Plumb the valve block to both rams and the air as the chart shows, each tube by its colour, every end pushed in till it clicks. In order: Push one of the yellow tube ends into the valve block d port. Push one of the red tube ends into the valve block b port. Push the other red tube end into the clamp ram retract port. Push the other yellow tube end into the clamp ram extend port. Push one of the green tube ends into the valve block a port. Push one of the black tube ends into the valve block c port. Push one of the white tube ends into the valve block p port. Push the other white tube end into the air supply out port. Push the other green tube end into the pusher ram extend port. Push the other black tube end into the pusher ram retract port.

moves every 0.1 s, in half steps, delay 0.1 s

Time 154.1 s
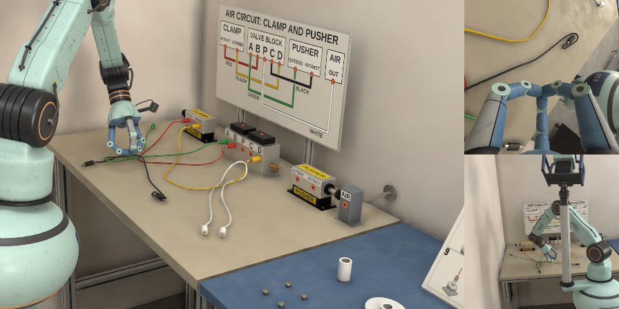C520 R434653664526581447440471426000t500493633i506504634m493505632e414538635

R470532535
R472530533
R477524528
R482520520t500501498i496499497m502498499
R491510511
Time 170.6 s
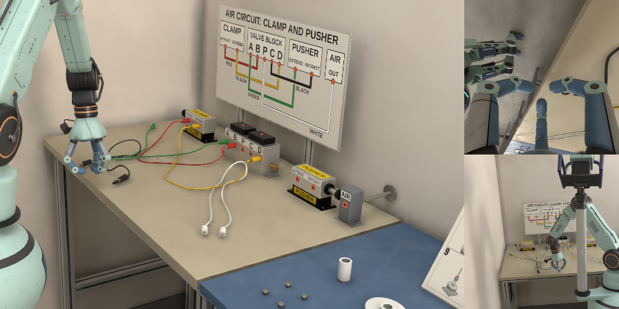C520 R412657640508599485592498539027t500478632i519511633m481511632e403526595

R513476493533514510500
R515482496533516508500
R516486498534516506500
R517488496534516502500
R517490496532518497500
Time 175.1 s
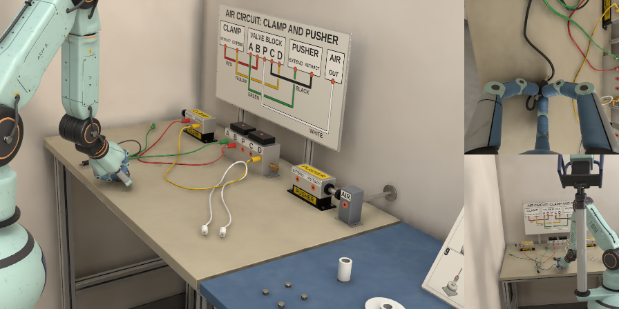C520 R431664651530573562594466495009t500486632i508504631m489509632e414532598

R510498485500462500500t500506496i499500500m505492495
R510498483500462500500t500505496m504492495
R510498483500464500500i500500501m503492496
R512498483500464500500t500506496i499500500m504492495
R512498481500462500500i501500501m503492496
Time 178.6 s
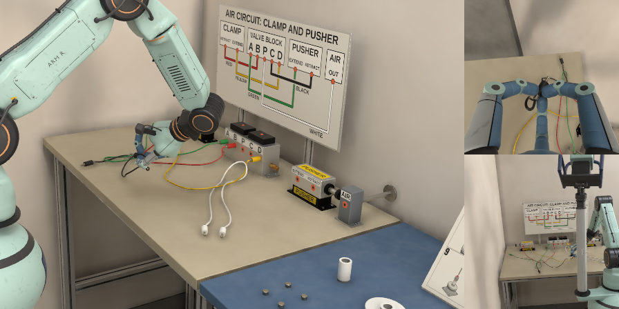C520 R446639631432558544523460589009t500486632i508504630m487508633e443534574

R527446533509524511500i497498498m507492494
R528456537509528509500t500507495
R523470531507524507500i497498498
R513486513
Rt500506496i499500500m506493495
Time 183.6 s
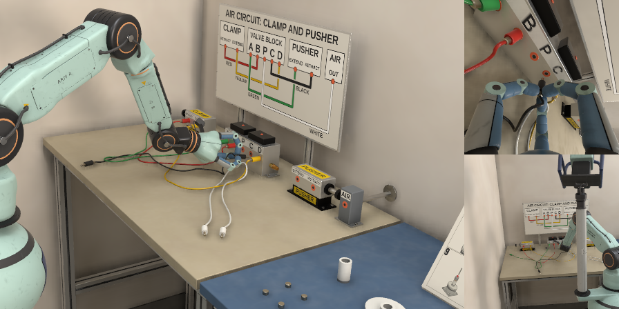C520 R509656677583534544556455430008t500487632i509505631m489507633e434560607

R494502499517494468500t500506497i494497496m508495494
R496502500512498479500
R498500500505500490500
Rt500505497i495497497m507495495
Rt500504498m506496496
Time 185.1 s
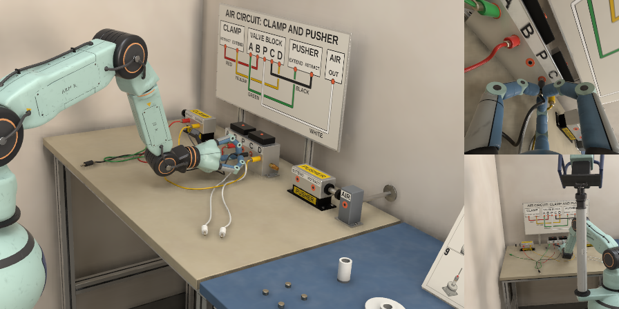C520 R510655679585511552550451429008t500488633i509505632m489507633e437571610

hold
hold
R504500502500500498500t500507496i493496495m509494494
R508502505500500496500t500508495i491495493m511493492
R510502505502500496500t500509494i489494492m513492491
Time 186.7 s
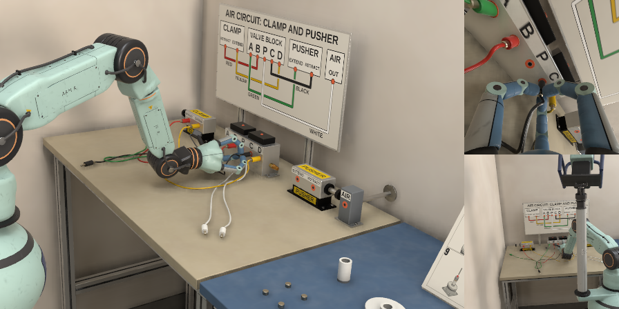C520 R512656680585509552549451428008t500488632i509505631m489507633e438574610

R521498512
R523498512500498498500
hold
hold
R510500505
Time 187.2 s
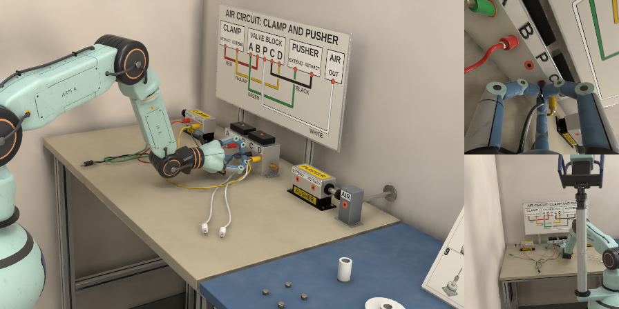C520 R513656681585509553550451429008t500488632i509505631m489507632e438575610

R504500500
R498500498
R494500495
R494500495t500519484i477487477m525485475
hold
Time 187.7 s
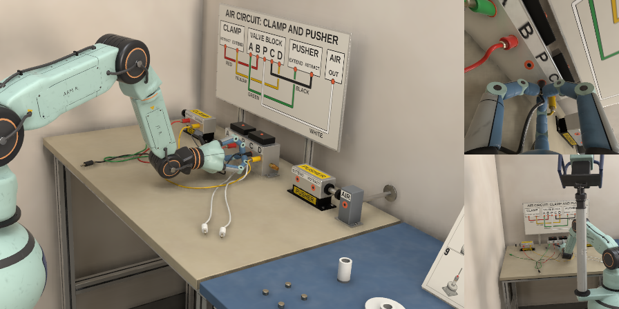C520 R513656681585508553550451428007t500488633i509505632m489507633e438574610

hold
R498500498t500518485i479488479m523486477
R498500500t500509492i489494489m513492487
Rt500497498i503502498m500500497
Rt500493499i508505500m494503499
R494498495t500492500i510506501m493504499
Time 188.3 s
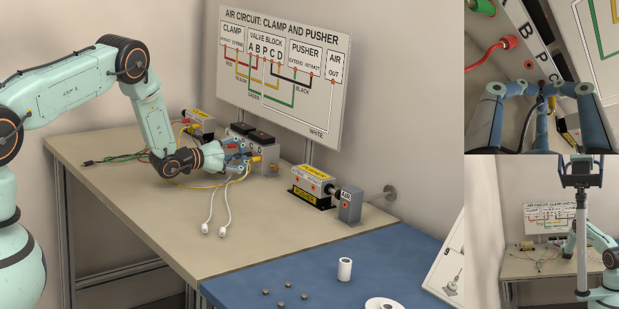C520 R513656681585508553549451428008t500487632i509505631m489507632e438574610

R492494495t500494501i507504502m492504501
R490486495497500506500t500498500m495503501
R489478493493502511500m497503501
R485466488488500517500m499502501
R479460486488502521500t500498500i502501500m499501500
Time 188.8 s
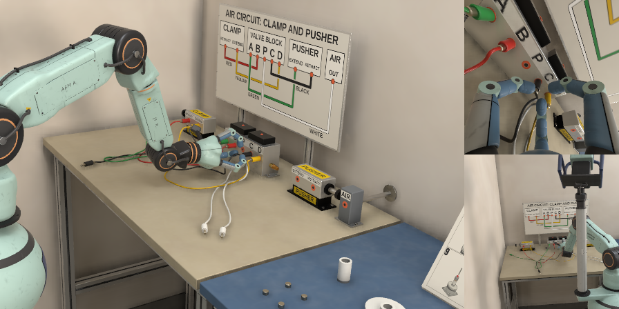C520 R510652679584515552552451430025t500480632i517510632m481511632e437568609

R473460467492512519500
R467466450498522516500m500499500
R468474440503530514500
R472484439503534512500
R478490437503538512500
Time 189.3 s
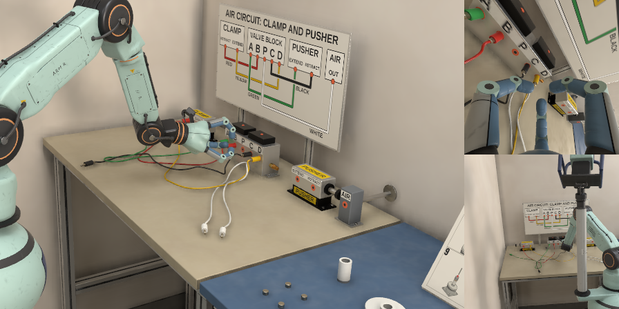C520 R503644667588530537547457423028t500478632i519511632m481511633e430550604

R482492440503540512500
R484494442505540513500
R484496442505538513500
R486500442505538513500
R488500444505538513500
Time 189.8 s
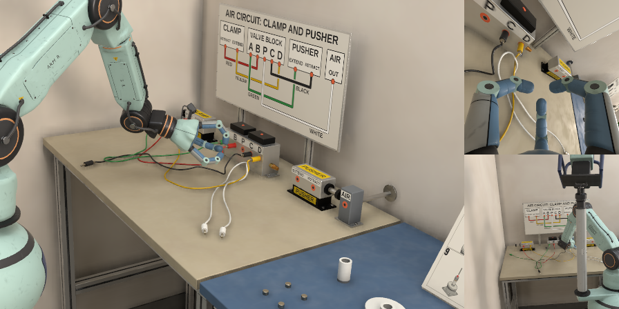C520 R498642650592539508523464410028t500478632i519511632m481511633e424543603

R489502449505538511500
R489502449505540511500
R489502449507540513500
R491502449507538513500
R493502451507536513500
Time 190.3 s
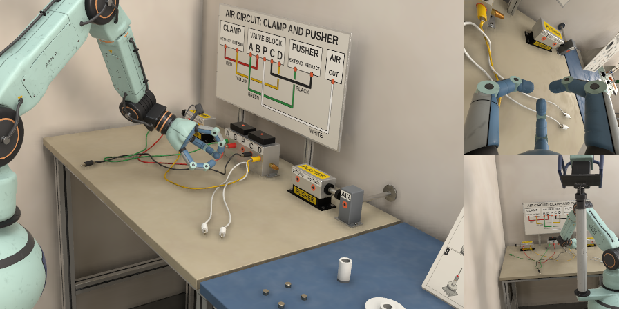C520 R495642635584550479494470405028t500478632i519511632m481511633e423540601

R493504453509538513500
R495504453509538513500
R495504453509536513500
R495504455509536513500
R494506457509536513500
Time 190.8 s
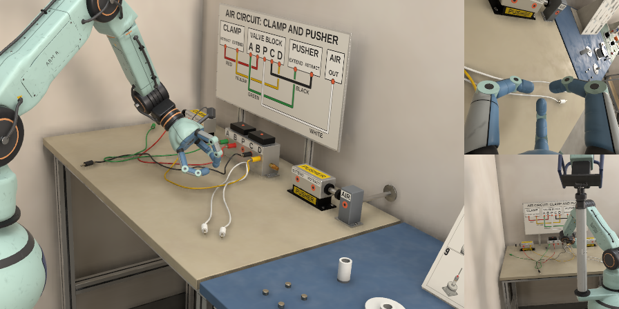C520 R493644621567561458466475409028t500478632i519511632m481511633e425538598

R496508457509536513500
R497508455509536513500
R496508457509536513500
R496508457509536513500
R498510458511536513500
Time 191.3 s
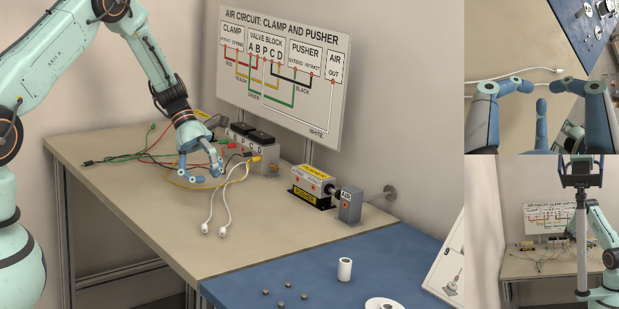C520 R491646609543572445440477423028t500478632i519511632m481511633e430538594

R498512458511534513500
R499516456509536513500
R499518456509534513500
R499528456507532513500
R499534456503528512500
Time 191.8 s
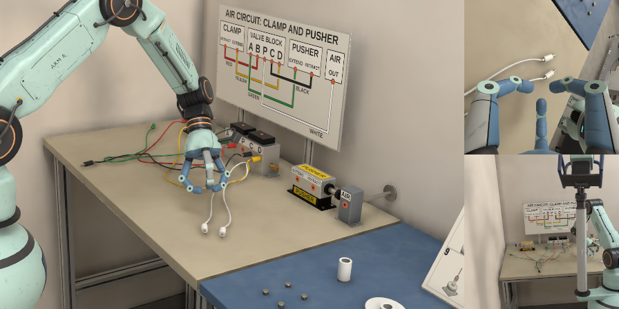C520 R490651597515580442421474444028t500478632i519511632m481511633e437539588

R501524472501516508500
hold
hold
hold
R496514483
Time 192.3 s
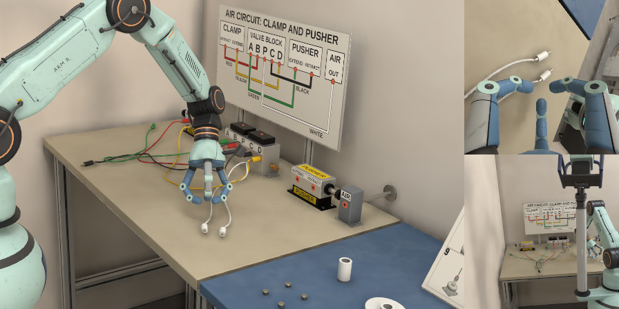C520 R489655593505581442417471452028t500478632i519511632m481511633e441542586

R492526465
R492530459
R492530461
R495530473
R499528486
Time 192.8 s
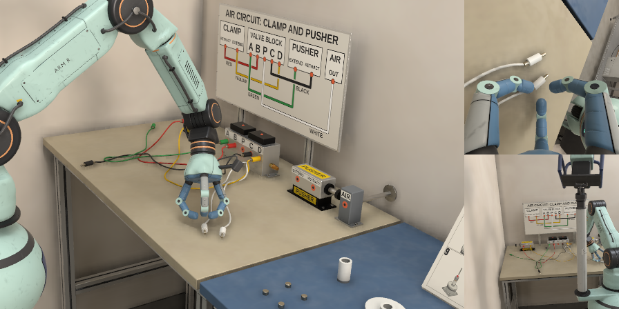C520 R487662584505581442417470452028t500478632i519511632m481511633e443542585

R501522494
R500516498
R500510498
hold
hold
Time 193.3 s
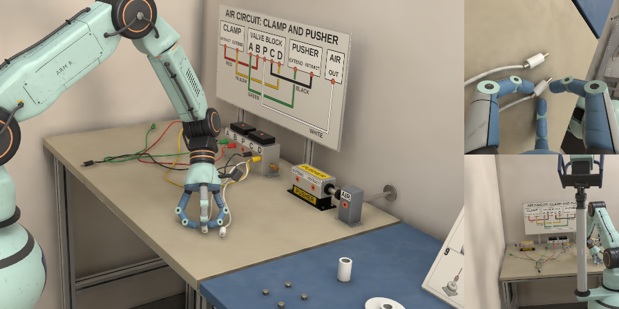C520 R488666583505581442417471452027t500478632i519511632m481511633e445544585

R502500500t500505500i496498500m504498500
R502498502
R502500502i496498500m504497500
R500504500t500503500i496498500m504497500
R500506500t500503500i496498500m504497500
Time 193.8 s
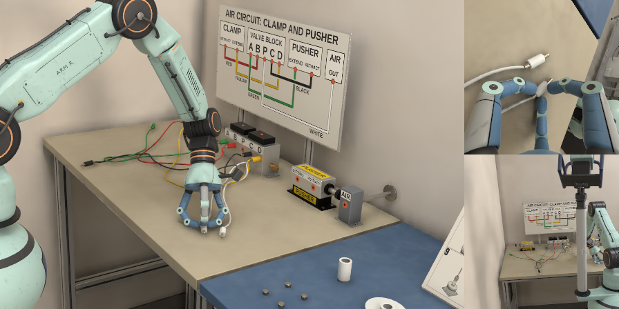C520 R488666583505581442417471452019t500483632i515509632m485509633e445544585

R500508500i496498500m504498500
R500510500t500498500i496497500m500499500
Rt500499500i499499499m501498499
R500512498t500502499i496497497m503497497
Rt500503499i495497497m504497497
hold
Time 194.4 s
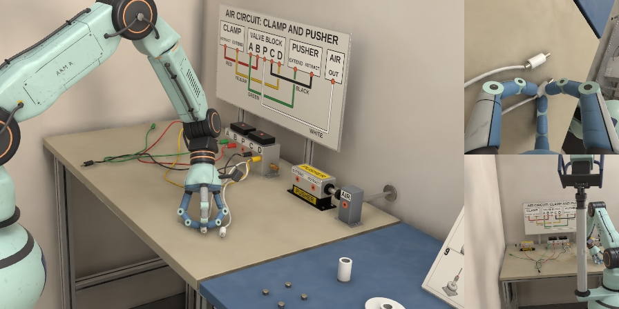C520 R488666583505581442417471452014t500485631i513507632m488508632e445545585

Rm503496498
R498508498i496498499
R498506498
R500500498i498499500
R500494498
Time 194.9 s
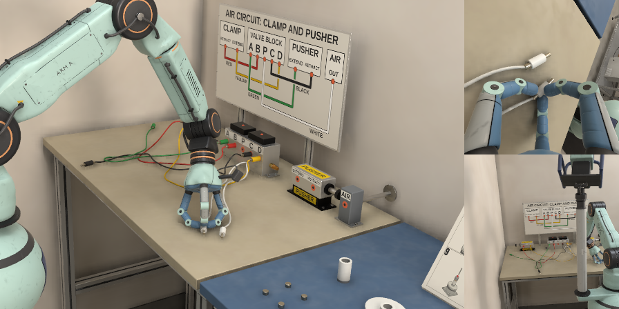C520 R488666583505581442417471452011t500485632i511506630m489508632e445545585

R500484498m504495497
R498472500t500504498i498499500m505494496
R498462500t500503499i500501502m503495498
R500458500t500503498i500501501m503495497
R500472500t500504497i499500500m504494496
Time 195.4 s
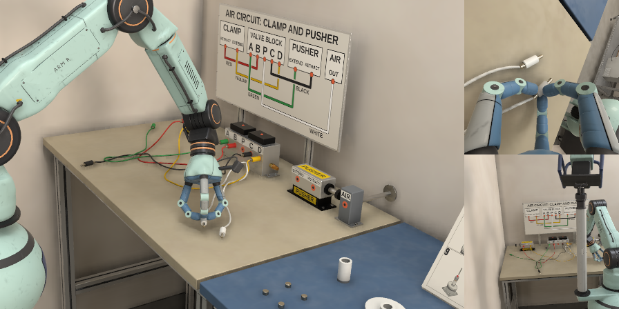C520 R488659583505581442417471452011t500485632i509506631m488508633e443541584

R500490500m505494495
Ri499499499
R500500500t500505497
R500496502498498500500
R499480510498484500500
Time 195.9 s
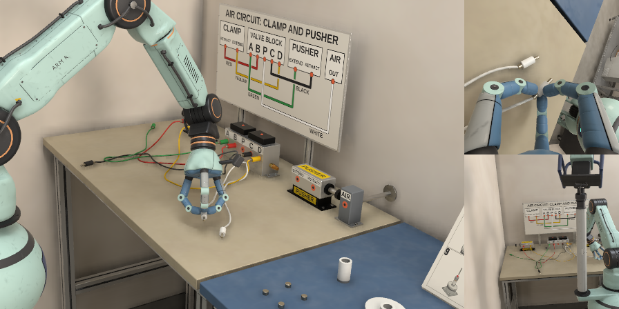C520 R488657583505581442417471452010t500485632i509506631m488507633e442539583

R498466520498470500500
R495466528496464500500
R496472534496462498500i500500501m505493495
R498480540496460498500
R498486542496460500500
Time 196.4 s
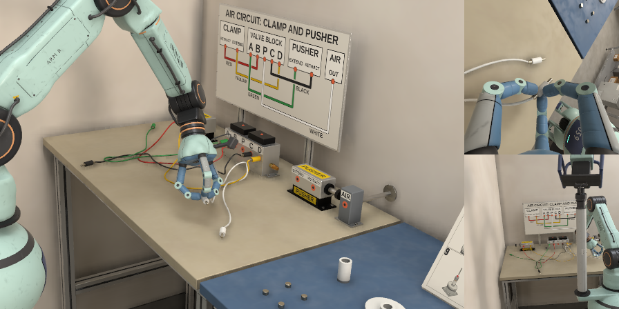C520 R488649589523579444434470431010t500485632i509506631m488507633e435533583

R498488542496462498500
R498490542496462498500
R499492544496460498500
R499494546498460498500
R499494546498462498500
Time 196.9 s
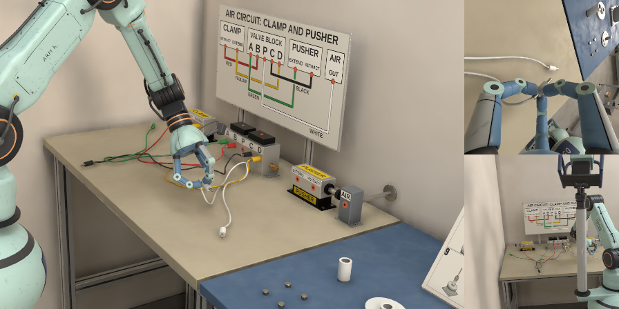C520 R488647601544577453463468413010t500485632i509506632m488507633e429530586

R499494546498462496500
R499498548498462496500
R501498548498462496500i501500501
R501498548498462498500
R501500550498460498500
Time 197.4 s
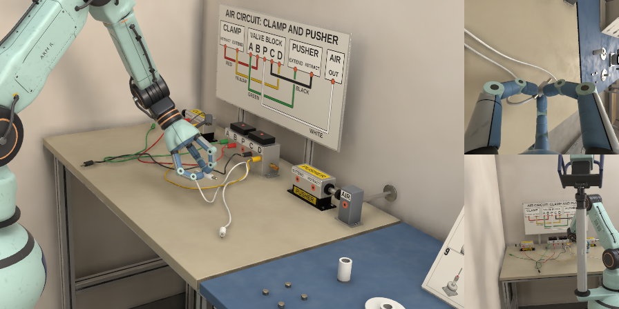C520 R488646615560575470495467406011t500485632i510506632m488507633e424529588

R503500551498460496500
R502500553500462496500
R502502555500462496500
R504502555500460496500t500506496i500499499m506493494
R504504557500460496500t500507496i499499499m506492494
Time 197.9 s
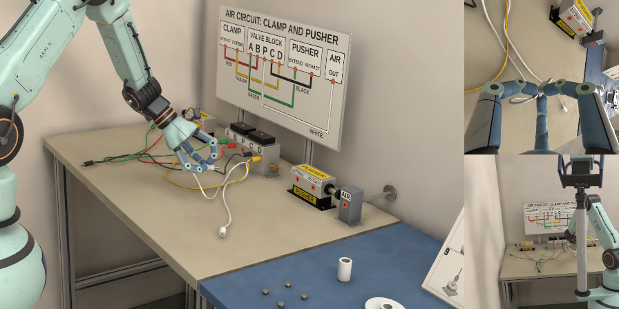C520 R489646630569572493528465411011t500485632i510506632m488507633e422529589

R506504557500462496500t500507495i498498498m507492493
R508504561500462496500i498499499m507491493
R509506563502460496500
R511506566502460496500
R513508570502460496500
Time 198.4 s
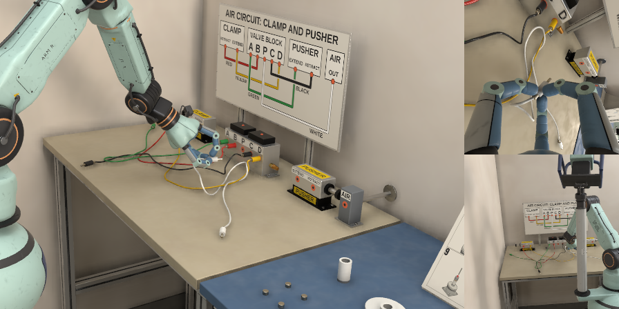C520 R491647647569570519557464426010t500485632i510505631m488507633e424531591

R516510580502460496500
R519512588502462496500
R524516593502470496500
R530518594502480498500i500500501
R535520588
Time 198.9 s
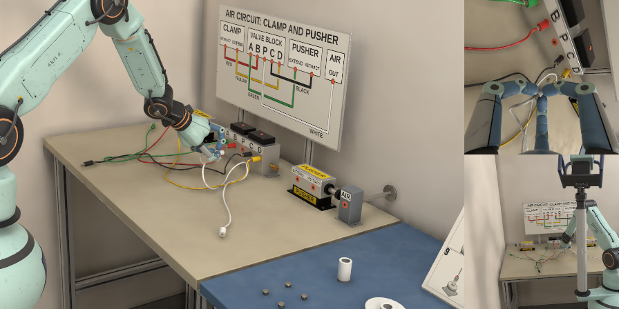C520 R495651671561568540576462447010t500485632i509505631m488507632e428539596

R536520574
R534516556t500507496i497498498m507494495
R530512537t500505498i491496493m508498496
R518506518
Rt500504499i492496495m507498497
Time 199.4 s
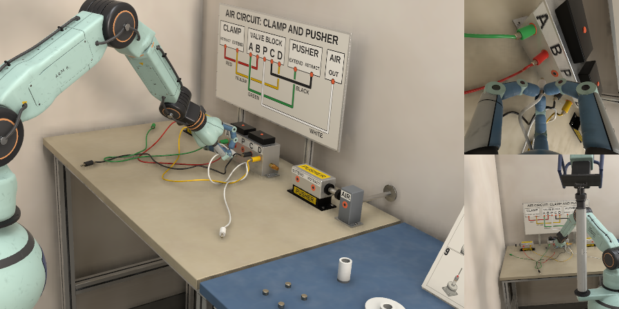C520 R503656686560568542577463449008t500488631i511506633m489504631e432553604

Rt500503499i494497496m506499497
R502500500502498500500
R502500500i493496495
hold
hold
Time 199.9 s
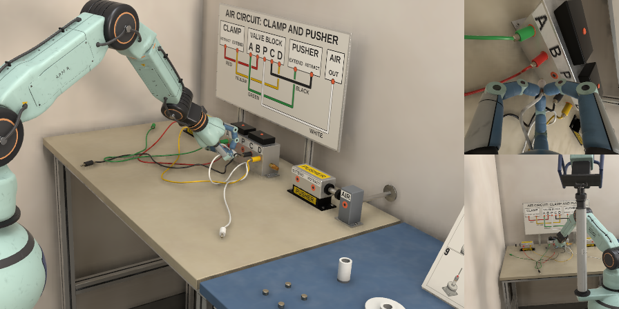C520 R504656687560568543578463449008t500488632i511506633m489504632e433554604

hold
R498502496505502488500
R496504496512504477500
R494504499517502472500
R494502501519502472500
R496504502519502474500t500505498i492496495m508498496
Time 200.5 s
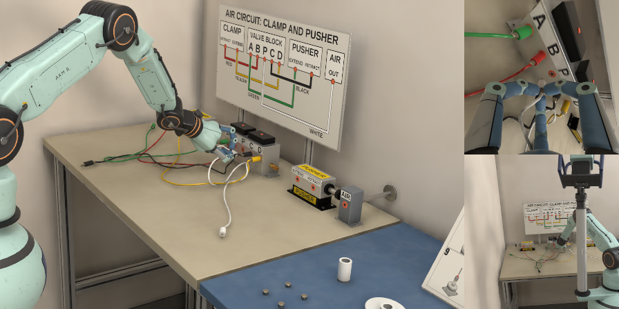C520 R503656686569556547572457445008t500488632i511506633m490504632e432555606

R496504500519502474500t500505497i491495494m508497495
R496504500519502472500t500506497m509496495
R496504500519504472500t500506496i490494493m509496494
R496504498519504472500
R496504498517502474500
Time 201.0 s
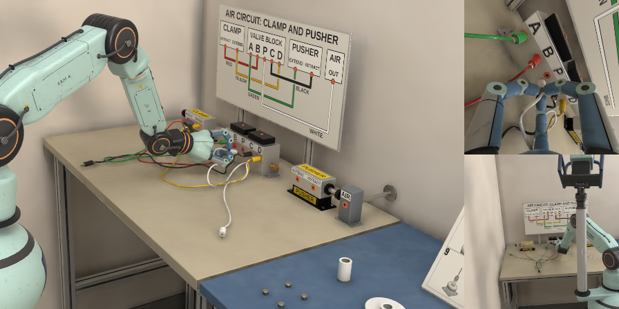C520 R502656686580528553559452435007t500488632i511506633m490505633e432564610

R498504500510502483500
Rt500505497i491495494m508496495
Ri492496494m507497495
R500500498i493496495m506497496
hold
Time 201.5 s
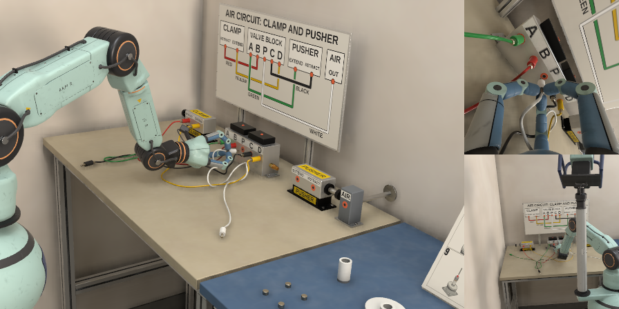C520 R502656686583514553553451431007t500488632i511506633m490505633e432571613

hold
hold
hold
R506498505505504494500
R511496507509506491500
